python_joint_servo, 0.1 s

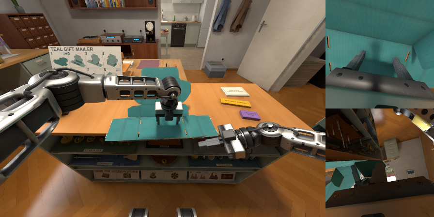R joints 61 77 -92 116 -33 38 -95, 340 -151 33, 6 90 -44, -100 7 0, 0. L joints 87 8 -99 83 -100 78 -102, 472 -24 16, 15 0 -99, 2 -100 0, 79. Torso joints 335. Base. Head 0 42. Camera 123 0 415, 74 0 -67, 0 -100 0
right.servo_j([1.068, 1.336, -1.607, 2.033, -0.584, 0.659, -1.662])
right.gripper.move(0.000)
left.servo_j([1.521, 0.141, -1.728, 1.441, -1.750, 1.366, -1.789])
left.gripper.move(0.079)
torso.move(0.335)
base.move(0.000, 0.000, 0.000)
head.move(0.002, 0.732)

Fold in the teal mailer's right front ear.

right.servo_j([1.068, 1.282, -1.571, 1.896, -0.531, 0.781, -1.716])
left.servo_j([1.503, 0.142, -1.737, 1.438, -1.750, 1.354, -1.793])
left.gripper.move(0.080)
head.move(0.004, 0.729)
